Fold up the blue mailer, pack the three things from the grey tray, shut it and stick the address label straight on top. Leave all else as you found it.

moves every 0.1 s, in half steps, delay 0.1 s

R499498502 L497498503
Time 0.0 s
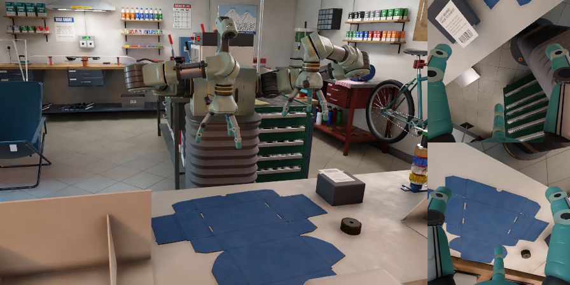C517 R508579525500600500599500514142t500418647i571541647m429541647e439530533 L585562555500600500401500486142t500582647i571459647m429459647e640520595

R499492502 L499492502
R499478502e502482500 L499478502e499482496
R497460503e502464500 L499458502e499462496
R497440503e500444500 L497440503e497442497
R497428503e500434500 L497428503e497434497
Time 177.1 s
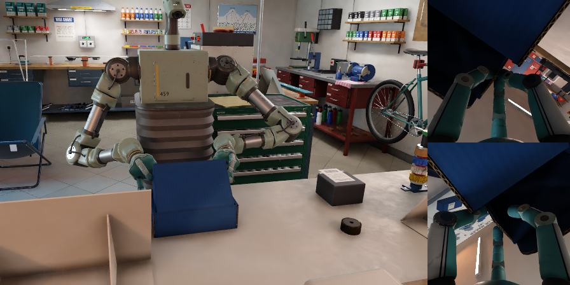C517 R456602486549511414545412514040t500469646i522512647m476513646e369612572 L511602499497511401546588508000t500506645i509494647m494498645e576585584

Rt500500501m503498500
Rm503498500
Rt500502501m503498500
Rt500503501m502498500
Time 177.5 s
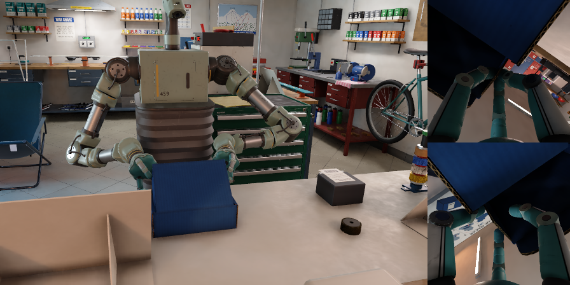C517 R456602486549511414546412514043t500468646i523513647m474515646e369612572 L510602499497511401547588508000t500506645i509494647m494498645e576585584

Rt500503501
Rt500504500
Rt500506498i492496497m508496497
Rt500513495i483491493m517491493
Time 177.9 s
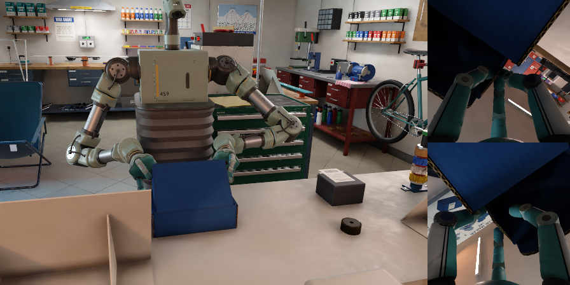C517 R456602486549512414546412514040t500471647i523513646m476513646e369612572 L510602499497511401547588508000t500506645i509494647m494498645e576585584

Rt500515494i482490491m519490491
Rt500509497i491495496m512494495
Rt500491504i513508506m491508505
Ri518510507m487512506
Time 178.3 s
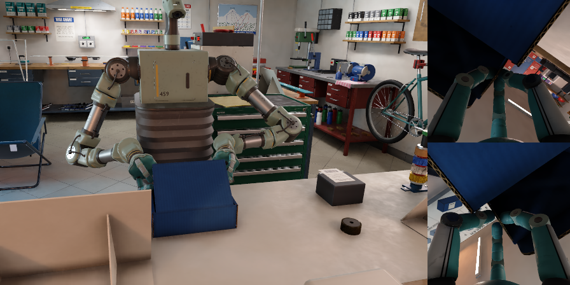C517 R456602486549511414545412514010t500484642i509505640m487504641e369612572 L510602499497511401547588508000t500506645i509495647m494498645e576585584

Rt500490504m485513506
Ri506503502m490509503
Rt500498501i501500500m497503501
Ri499499499m503498499
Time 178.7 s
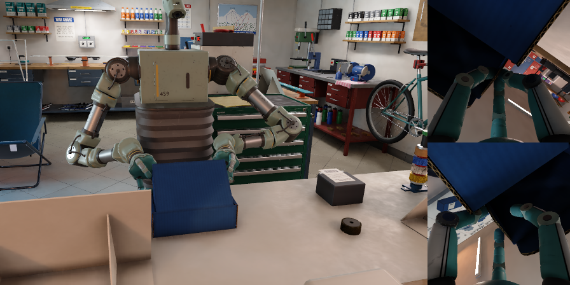C517 R456602486549511414545412514043t500473647i525514647m472517648e369612572 L510602499497511401547588508000t500506645i509495647m494498645e576585584

R500500500i499499500m505496499
Ri499500500
hold
Rm501499499
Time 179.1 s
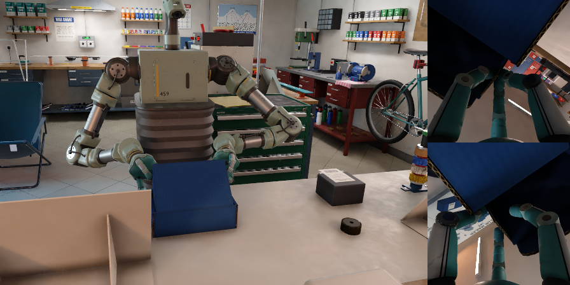C517 R456602486549511414545412514040t500472647i524514647m476514647e369612572 L510602499497511401547588508000t500506645i509495647m494498645e576585584

Rt500501500m501499499
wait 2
R490492527t500502499i499499500m501500500
R473488550
R437486553501506504500t500502499
R405486534505510511500e421464530
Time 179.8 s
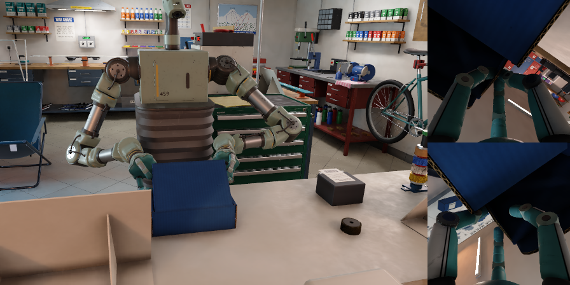C517 R455602488549511414545412514038t500473647i523513647m477513646e368612574 L510602499497511401547588508000t500505645i509495647m494497645e576585584

R398484488517510527500e409434457
R413480447527504543500e416408385
R441476420536494555500e442394333
R468476413542486560500e474390319
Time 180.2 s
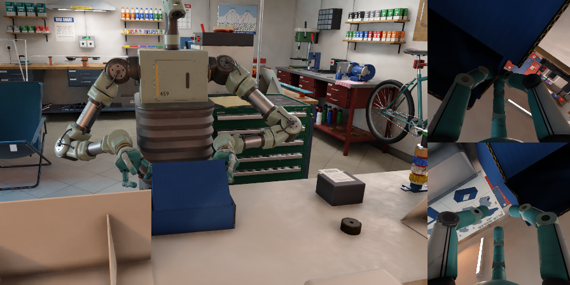C517 R442600489544521413554416507036t500474646i523513647m477513646e355605572 L510602499497511401547588508000t500505645i509495647m494497645e576584584

R488466427546478561500
R502454448548470560500
R510438475549462558500
R516426496550456554500
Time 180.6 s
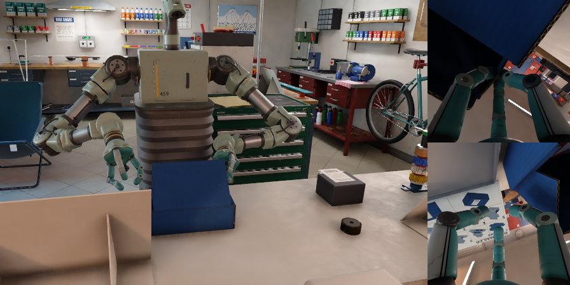C517 R438597477539552425577437496036t500474646i523513647m477513646e353588545 L510602499497511401547588508000t500505645i509494647m494497645e576585584

R521420509552452551500
R522418515551452549500
R518432514541460539500
hold
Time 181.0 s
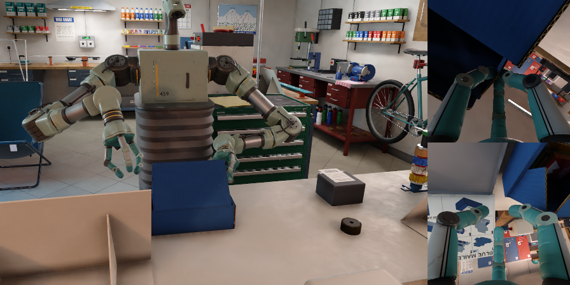C517 R440588477535579450592461503036t500474646i523513647m477513646e358568525 L510602499497511401547588508000t500505645i509495647m494497645e576585584

hold
hold
hold
hold
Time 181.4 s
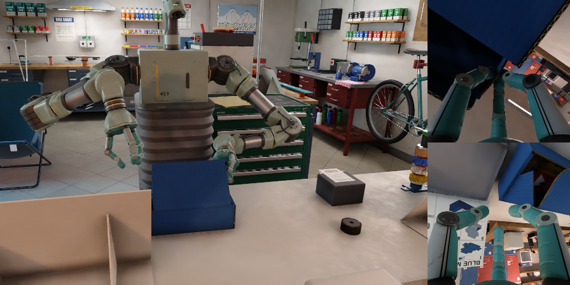C517 R442583479531588463595471510036t500474646i523513647m477513646e361558518 L510602499497511401547588508000t500505645i509494647m494497645e576585584

R537488524496482516500t500497500i503502500m498501500
R573478546489464530500t500491500i508505500m493504500
R607470566484450543500m493504500
R619466574479444548500i505503500
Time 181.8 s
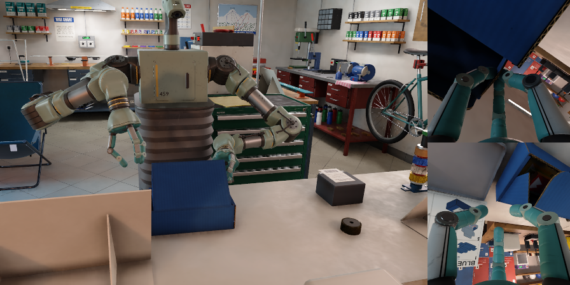C517 R445582481529589464596476516042t500471646i525515647m475514646e365556515 L510602499497511401547588508000t500505645i509495647m494497645e576585584

R622466577480442552500e657416435
R619470574479442550500
R608500554482448546500
R592534529482456537500
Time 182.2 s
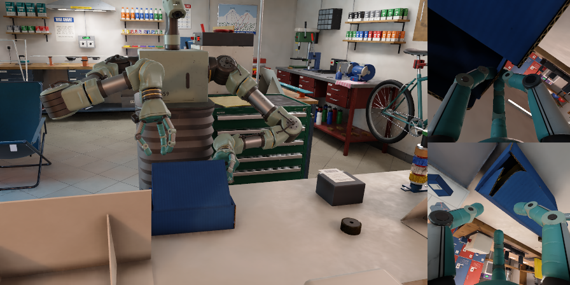C517 R463577492516591461589503546053t500465646i530517647m470517646e387544505 L510602499497511401547588508000t500505645i509494647m494497645e576585584

R562562507479472524500
R533568494476484510500e544580512
R513550493478494501500
hold
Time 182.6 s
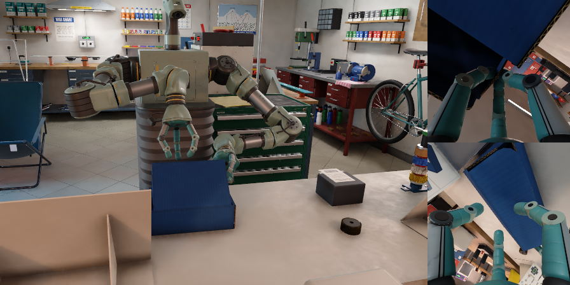C517 R475584494509588454577523560054t500465646i530518647m470517646e403545503 L510602499496511401547588508000t500505645i509494647m494497645e576585584

R500510500
hold
Ri502502501
hold
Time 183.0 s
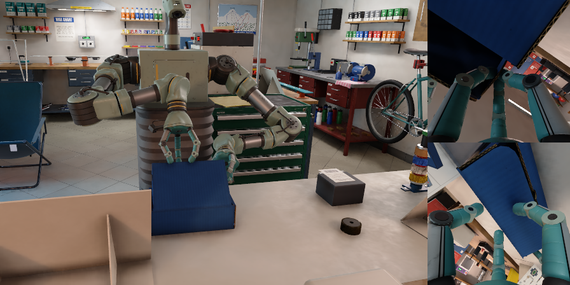C517 R475587494510586449576526559052t500465646i529516645m470517646e404550504 L510603499497511401547588508000t500505645i509495647m494497645e576585584

Ri502503502 Lt500480487i472516477m525514479
R498502499 Lt500489492i480511485m516509487
Ri503504502 L499496504t500507499i499501495m498498497
Lt500516501i512493500m484490501
Ri504505502 Li515491500m483489502
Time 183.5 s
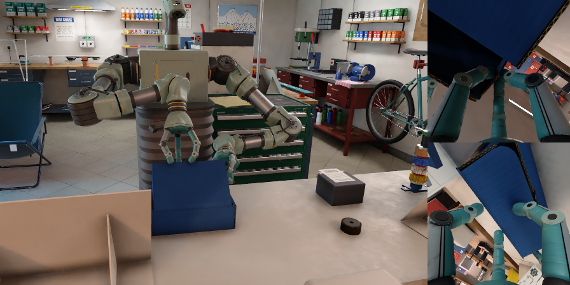C517 R476587494510586449576526559052t500465646i529516646m470517646e404550504 L510603499497511401547588508003t500509644i511494646m493497644e576585584

Lt500516502i515490501
Ri504505502 Lt500509501i511491501
Ri504505502
Ri504504502 Li504494500
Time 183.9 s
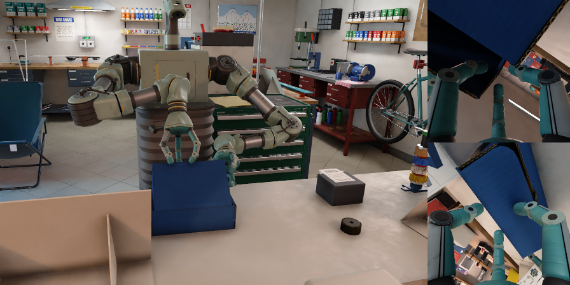C517 R476587494510585449576526559053t500465646i530517646m470517646e404551504 L511603499496511401547588508039t500527647i526487646m477487646e576584584

Li501495500
Li500496500
Li498497501
Li497497501
Li496498501
L498496500i496498500
Li496498500
Li496498500
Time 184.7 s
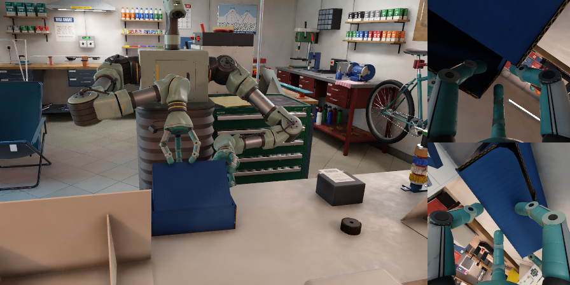C517 R476587494510585449576526559055t500465646i531519647m469517647e404551504 L510603499496511401547588508040t500527647i525486647m477486647e576584584

Li496498499
Ri502502501
Rt500499501i502501501
Li497498500
Rm501501500
Ri502500501
Lt500504500i501496500m496498500
Lt500506500i504494500m494497500
L499496502i505494500
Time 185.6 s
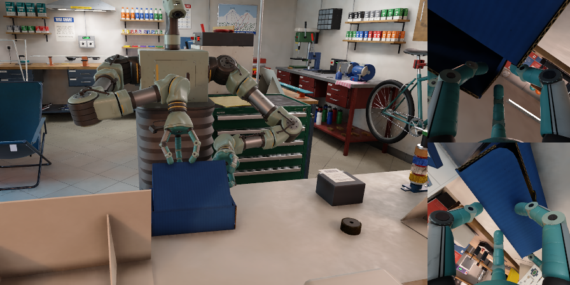C517 R476587494510585449576526559055t500464647i530519647m469517647e404551504 L510603499497511401547588508041t500529647i524486647m475485647e576585584

Rt500501500i502500501 Li504494500
Ri502500501
Li502495500
Rt500501499m502501500 Li501496499
hold
Ri501500500
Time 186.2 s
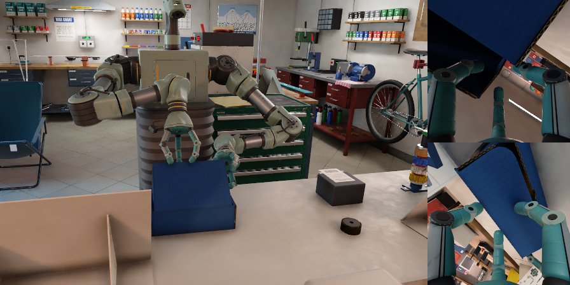C517 R476587494510585449576526559055t500465647i531518647m470517647e404550504 L511603499496511401547588508051t500533647i529483646m471483647e576584584

hold
Rt500501500 Li500497501
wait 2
Ri500500501 Li499497500
Rt500501500
Li498498500
hold
Ri499499501
hold
Ri499499500 L497498505t500495500i496501500m504502500
L498504519i496502500
L499510539t500494500i496502500m504502500
